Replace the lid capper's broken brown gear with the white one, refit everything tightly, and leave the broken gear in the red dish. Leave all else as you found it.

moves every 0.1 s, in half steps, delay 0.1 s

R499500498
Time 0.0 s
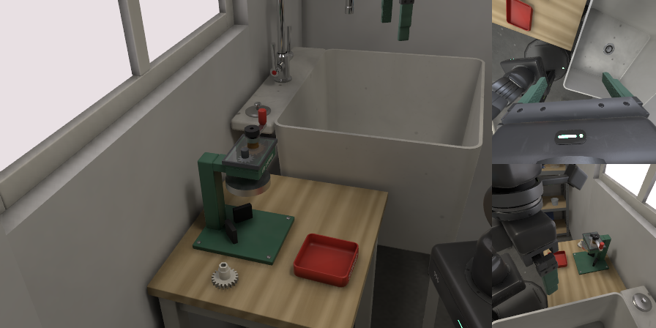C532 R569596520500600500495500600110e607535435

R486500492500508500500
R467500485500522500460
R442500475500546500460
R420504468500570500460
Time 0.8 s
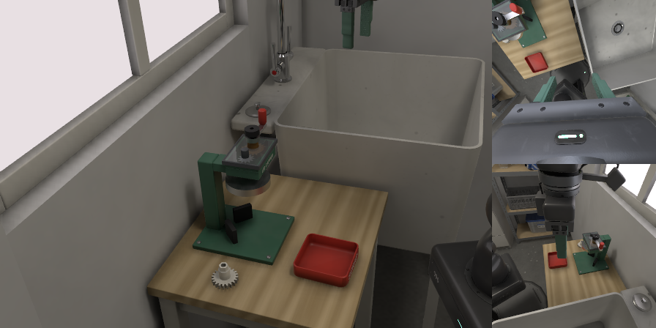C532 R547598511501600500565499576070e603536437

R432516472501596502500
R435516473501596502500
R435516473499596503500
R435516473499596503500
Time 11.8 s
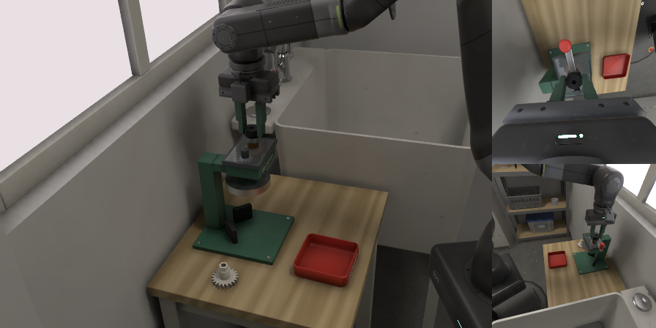C532 R493635490500600500594500466030e568545445

R501494497500382500500
R501492497500382500500
R503492497500380500500
R504492499500380500500
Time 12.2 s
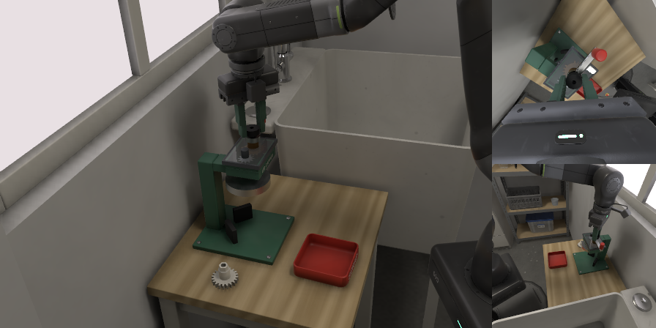C532 R493635490500600500586500551030e568545445

R504492499500380500500
R504492499500380500500
R504492499500380500500
R504492499500382500500
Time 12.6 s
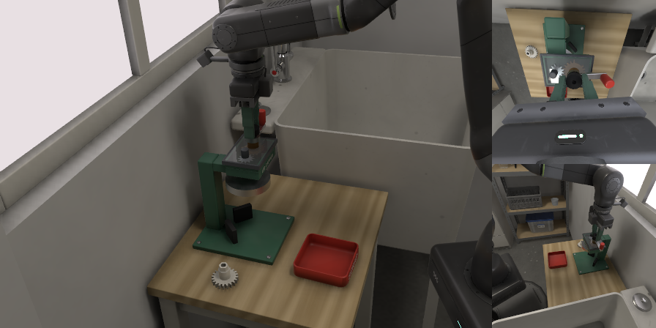C532 R493635490500600500525500597030e568545445

R504492499500382500500
R504492499500380500500
R502492499500380500500
R502494499500380500500
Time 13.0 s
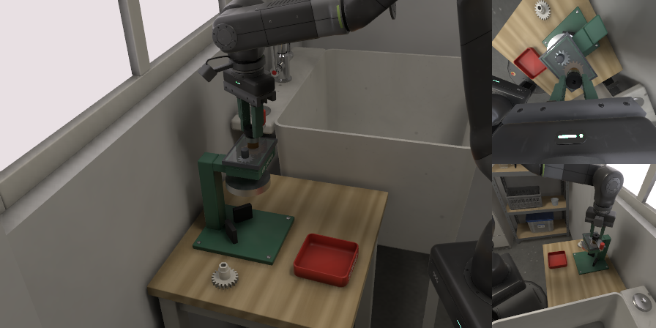C532 R493635490500600500432500574030e568545445

R502494499500380500500
R502494499500382500500
R502492499500382500500
R502492499500380500500
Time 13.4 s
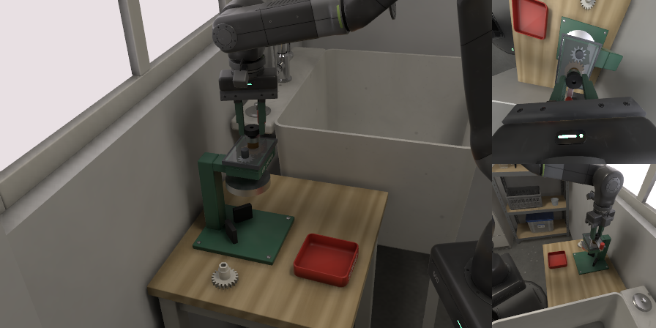C532 R493635489500600500400500494030e568545445

R502492499500380500500
R502492499500388500500
R502494499500430500500
R502494499500474500500
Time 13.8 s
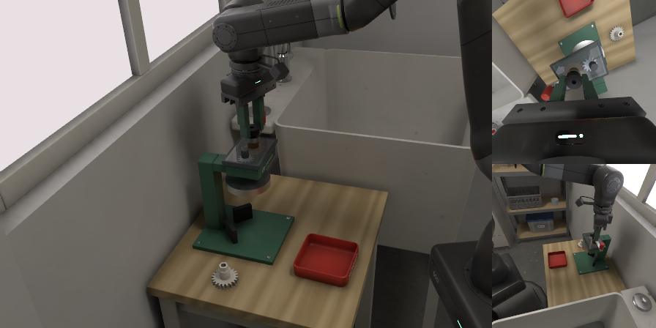C532 R493635490500600500440500420030e568545445

hold
hold
R502494499500500500510
hold
hold
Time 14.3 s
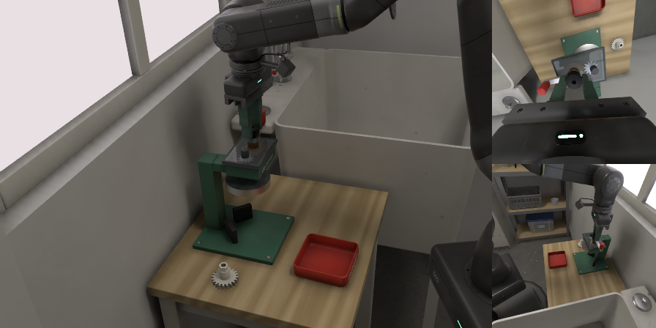C532 R493635490500600500450500414030e568545445

hold
hold
hold
R503500497500508500500
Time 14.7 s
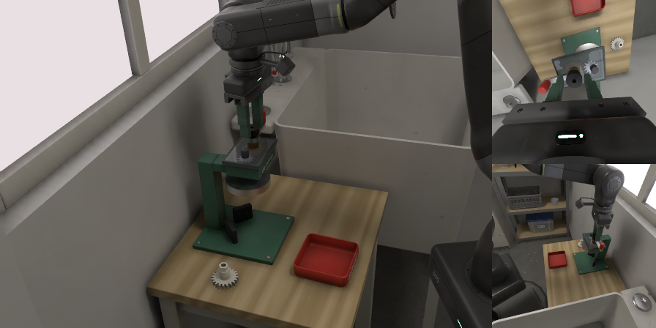C532 R493634490500600500449500414040e568545445

R503498497500550500500
R502498499500594500500
R502498499500614500500
R502500499500618500500
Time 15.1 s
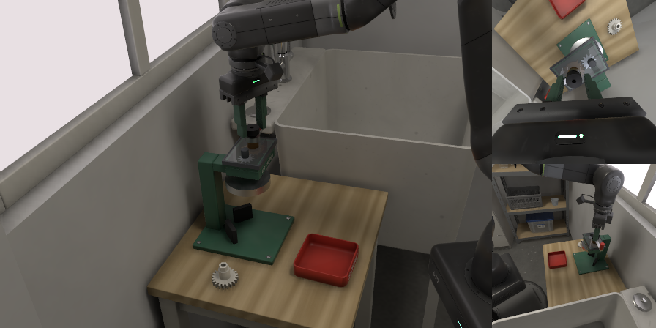C532 R493634490500600500416500446040e568545445

R503500497500620500500
R501500497500620500500
R502498499502620499500
R502498499502620499500
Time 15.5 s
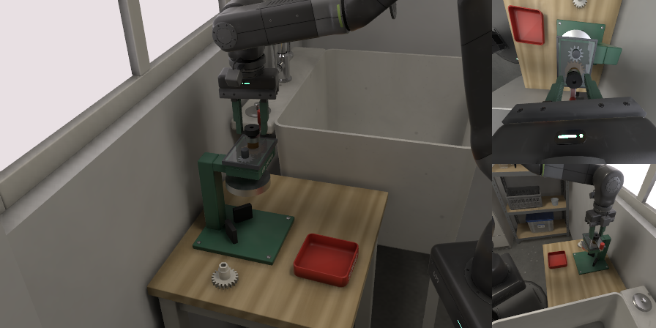C532 R493634490500600500405500531040e568545445

R502498499500618500500
R502498499501618502500
R502500499501620502500
R503500497500620500500
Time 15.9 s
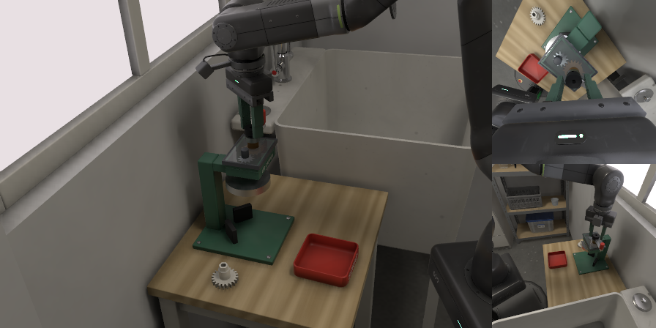C532 R493634490500600500463500593040e568545445

R501498497500618500500
R502498499500618500500
R502498499500620500500
R502498499501620502500
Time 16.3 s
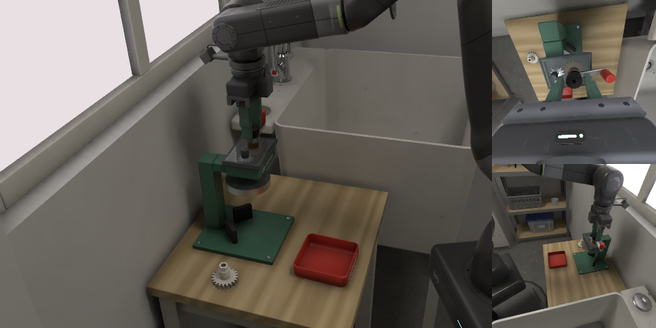C532 R493634490500600500549499587040e568545445

R501498497501620502500
R504500499500618500500
R502500499498618501500
R502498499501620502500
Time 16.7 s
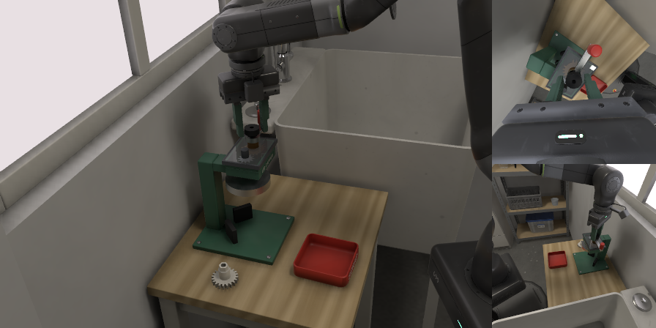C532 R493635490501600500598499517040e568545445

R502498499501620502500
R501498497500618500500
R502500499500618500500
R502500499500620500500
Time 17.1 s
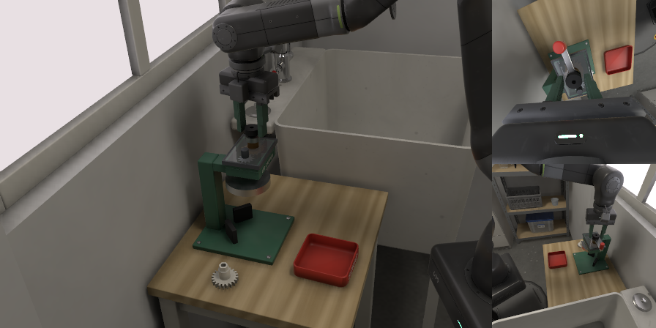C532 R493635490500600500576500435040e568545445

R502498499501620502500
R501498497501612502460
R503498497500570500500
R502498499500526500500
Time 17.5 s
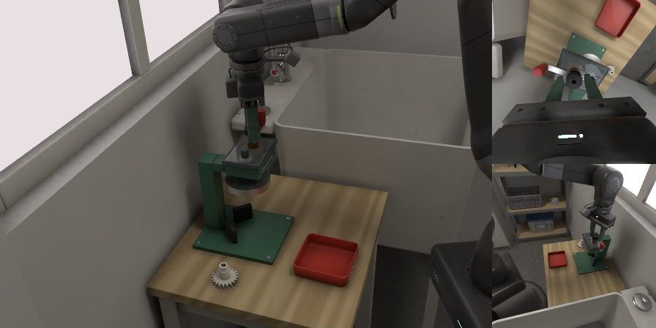C532 R493635489500600500503500400040e568545445

R502498499
hold
hold
R502498499500492500500
R502498499500450500500
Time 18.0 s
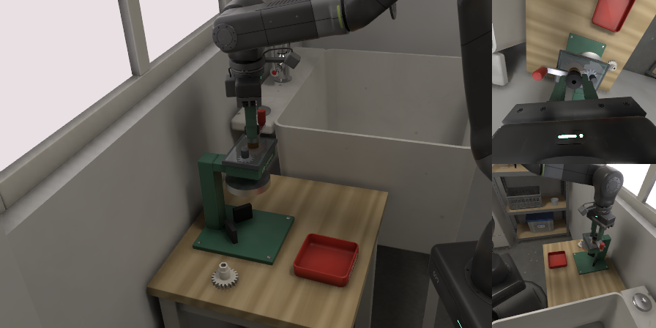C532 R493635490500600500499500400030e568545445

R502498499500406500500
R502496499500386500500
R502496499500382500500
R502496499500380500500
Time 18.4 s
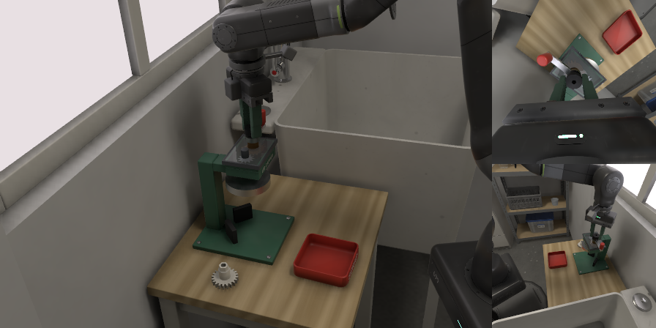C532 R493635490500600500553500415030e568545445

R502494499500380500500
R502494499500380500500
R502494499500380500500
R502494499500380500500
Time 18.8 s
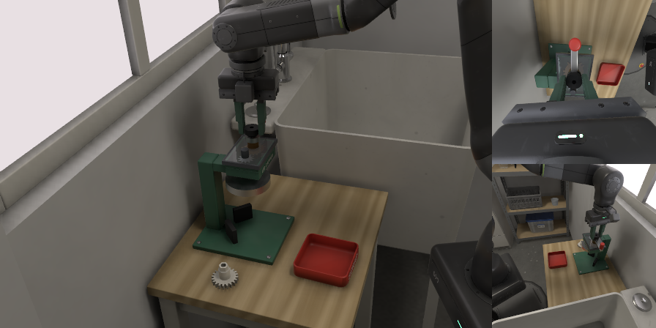C532 R493635490500600500599500488030e568545445

R502494499500382500500
R502494499500382500500
R502494499500380500500
R502494499500380500500
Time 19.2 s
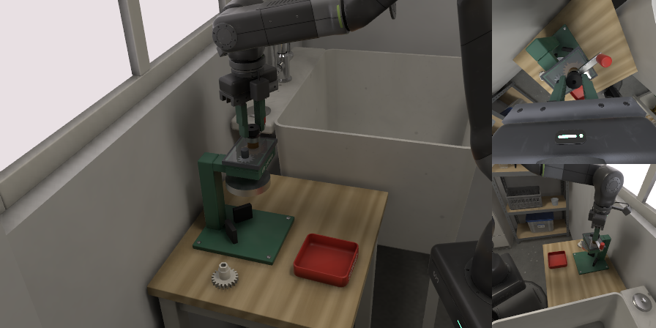C532 R493635490500600500573500569030e568545445

R502494499500380500500
R502494499500380500500
R502492499500380500500
R502492499500382500500
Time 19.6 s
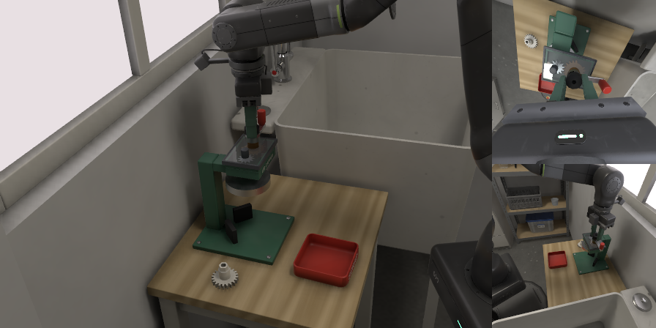C532 R493635490500600500492500600030e568545445

R502492499500382500500
R502492499500380500500
R502492499500380500500
R502494499501380502500
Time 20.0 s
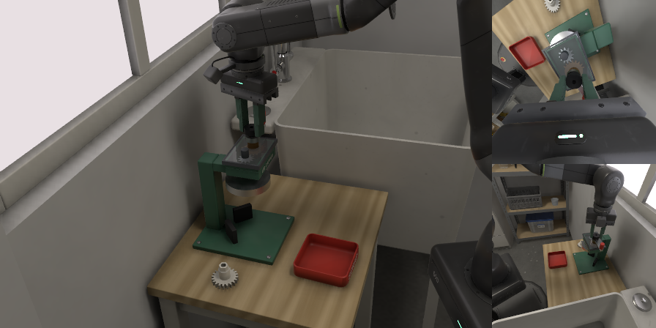C532 R493634490500600500418500557030e568545445

R502494499501380502500
R502494499500380500500
R502494499500382500500
R502494499500382500500
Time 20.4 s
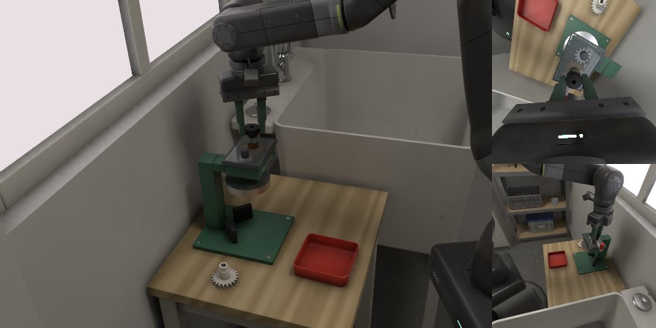C532 R493634490500600500401500483030e568545445

R502494499500388500500
R502494499500430500500
R502494499500474500500
hold
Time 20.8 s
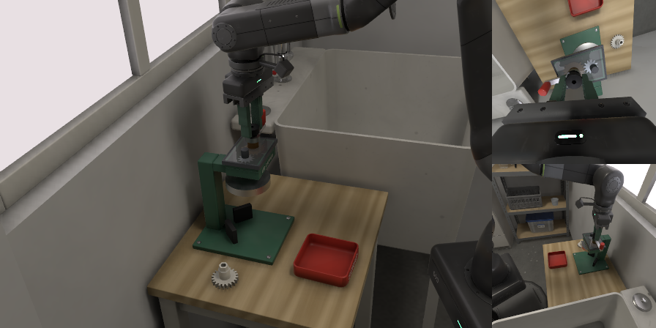C532 R493634490500600500447500415030e568545445

hold
R502494499500500500510
hold
hold
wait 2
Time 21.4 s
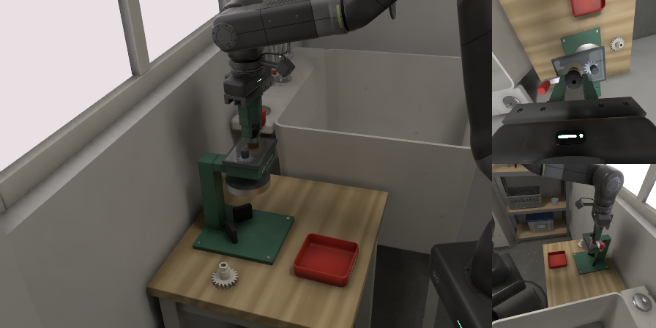C532 R493634490500600500449500414038e568545445

R503500497
R503500497500508500500
R503500497500546500500
R502500499500588500500
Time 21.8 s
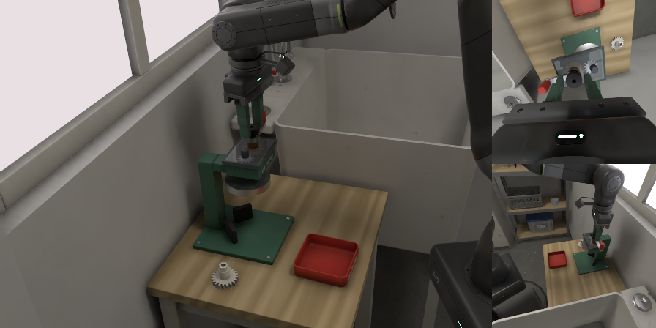C532 R493634490500600500447500415040e568545445

R502500499500608500500
R502498499500612500500
R503500497500614500500
R502500499500614500500
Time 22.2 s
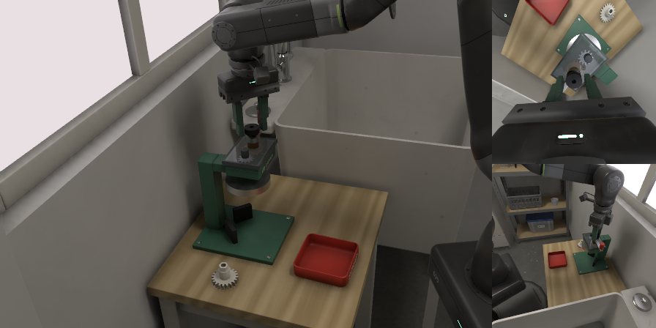C532 R493634490500600500404500471040e568545445

R502500499500612500500
R502500499502612499500
R503500497502612499500
R501498497501606502460
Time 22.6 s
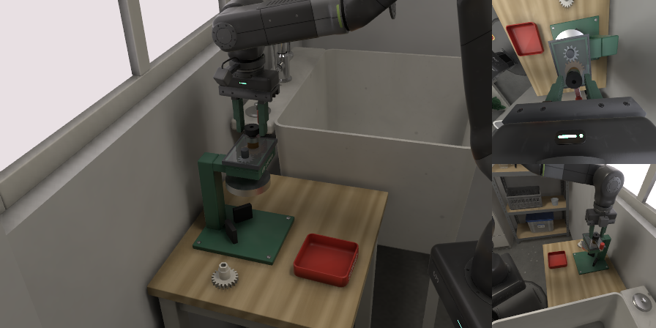C532 R493634490500600500410500543040e568545445

R502498499501566502500
R502498499500524500500
hold
hold
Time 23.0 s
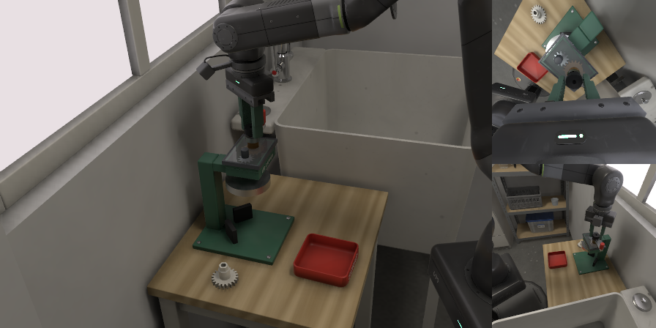C532 R493635490500600500450500587035e568545445

hold
R501498497500492500500
R501496497500454500500
R501494497500412500500
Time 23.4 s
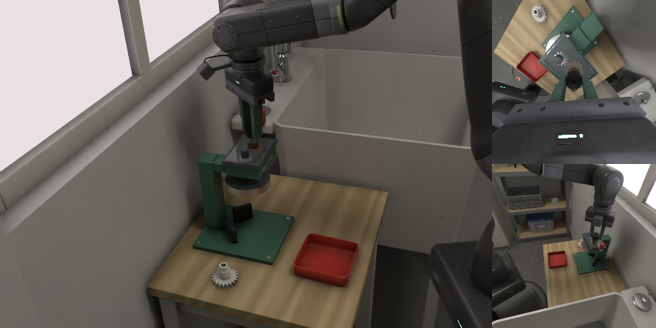C532 R493635490500600500446500584030e568545445

R501494497500392500500
R501492497500386500500
R501492497500386500500
R501492497500386500500
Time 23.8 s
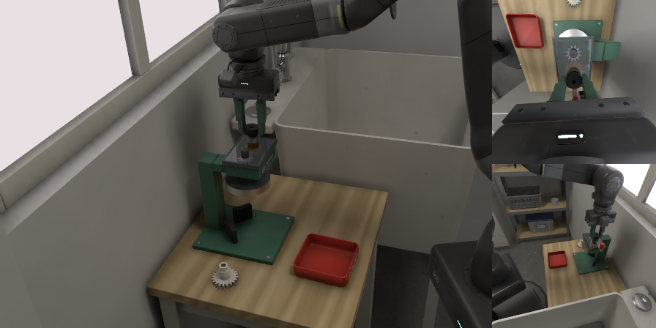C532 R493634490500600500402500520030e568545445

R501492497500386500500
R503492497500388500500
R503492497500388500500
R502494499500394500500
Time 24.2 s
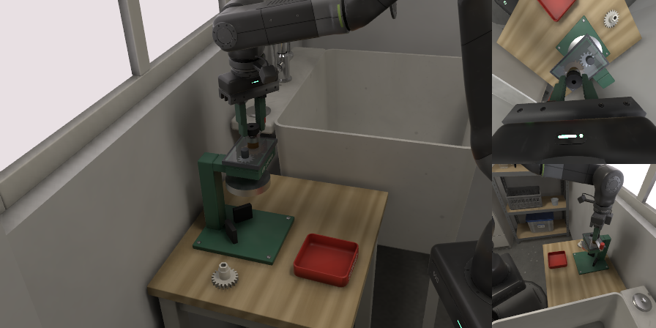C532 R493634490500600500419500441030e569545445

R502500499500434500500
R504500499500476500500
hold
hold
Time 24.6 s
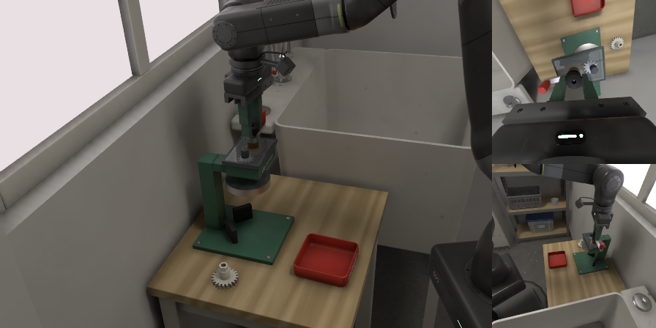C532 R493634490500600500449500414030e569545445

R502482499
R506464498500502500500
R521454492500514500500
R540458487500530500500
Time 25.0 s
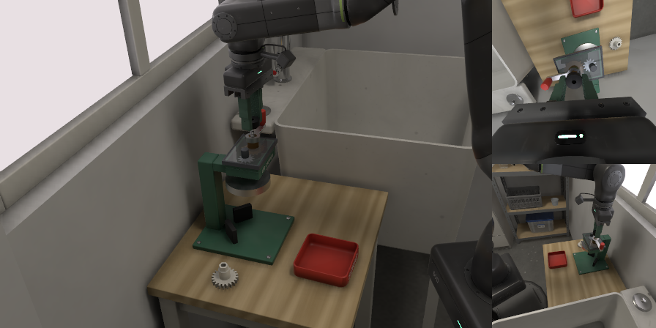C532 R494629489500600500448500415030e570544445

R563480481500546500500
R576508476500558500500
R576538476500572500500
R567562480500584500500
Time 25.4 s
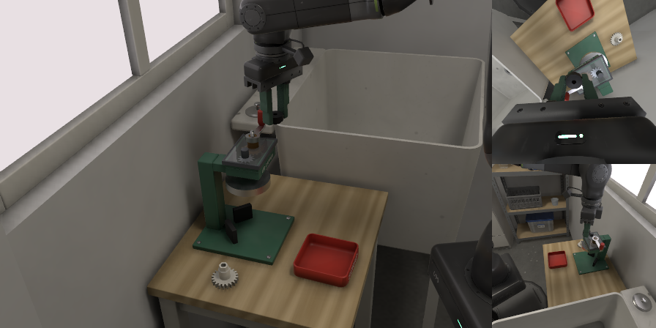C532 R507627485499600500420500440030e581540441

R554578484500588500500
R544582486499590498500
R536584489500592500500
R529586492500592500500
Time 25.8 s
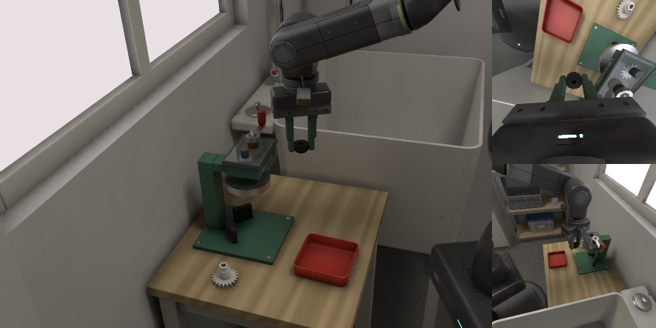C532 R518644482500600500400500501030e586538439

R524590491500592500500
R521592492500590500500
R517594494500588500500
R516596496500584500500
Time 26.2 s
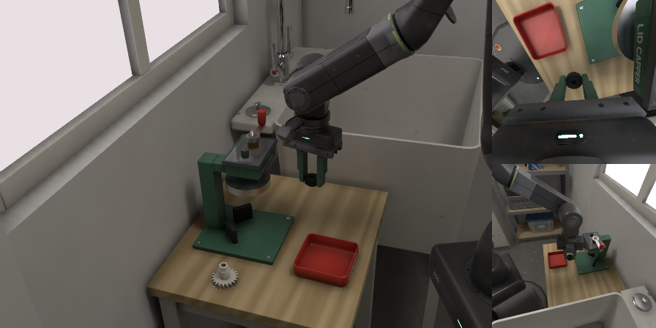C532 R523664481500600500423500564030e579541442

R511596496500574500500
R509592497500560500500
R506574498501540502500
R504552499501522502500
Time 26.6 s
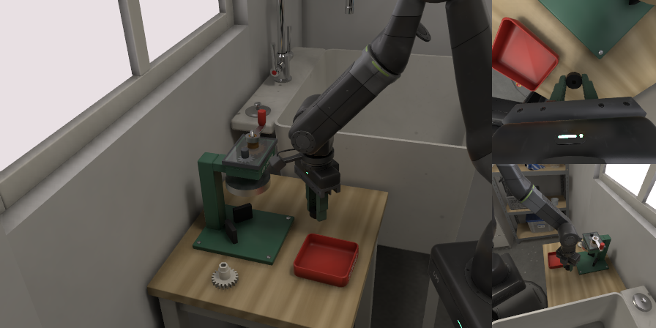C532 R525685480500600500464500593030e565547448

R502526499
R502506499500502500500
hold
hold
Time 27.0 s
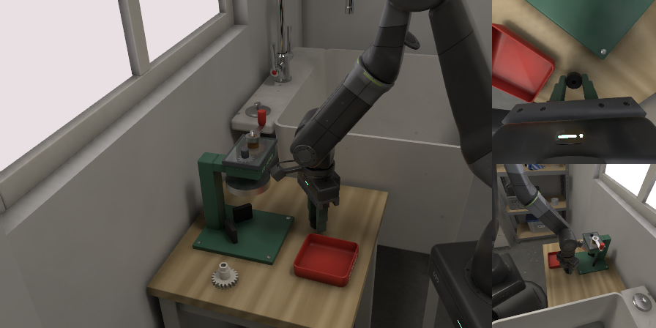C532 R526690480500600500470500595030e559550450

R499510498
R499520498
R500518500
R500510500501500502514
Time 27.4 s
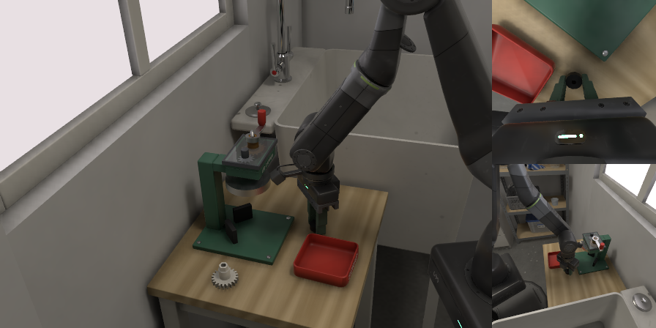C532 R525692480500600500469500595030e557551451

R500506500
hold
hold
R502496499
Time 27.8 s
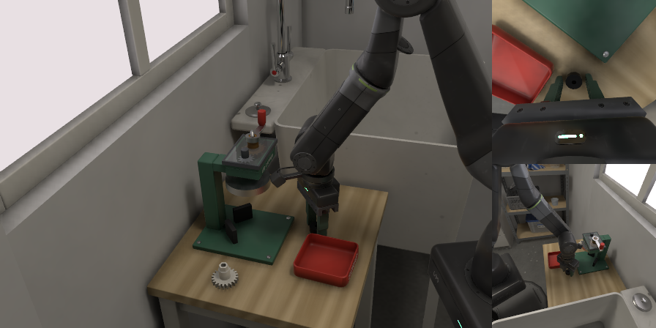C532 R525694481499600500469500595044e556552451

R501480497
R501462497500504500500
R500436500500520500500
R497414503500540500488
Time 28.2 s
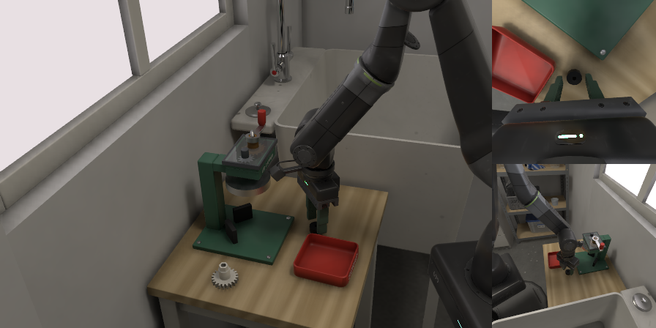C532 R525688480499600500472500596044e559550450

R493402505500556500500
R491400503500568500500
R487400505500578500500
R484400508498584501500
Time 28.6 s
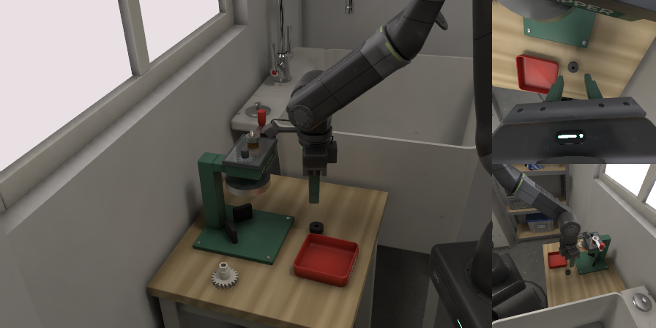C532 R523667481499600501516499599032e574542444

R480402509497588499500
R479404512499590498500
R475406513500592500500
R471408515500592500500
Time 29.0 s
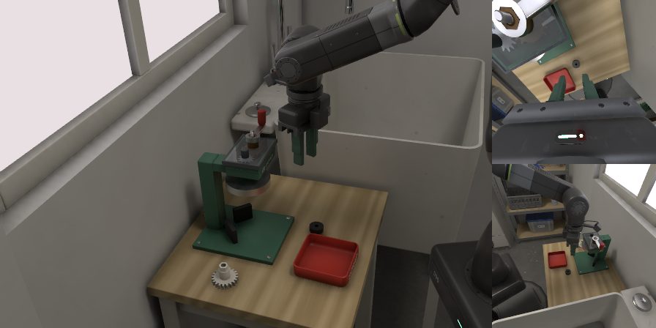C532 R519646484500600500573500568032e584539440

R466410519500590500500
R457416522500588500500
R446426528500582500500
R438442534500574500500
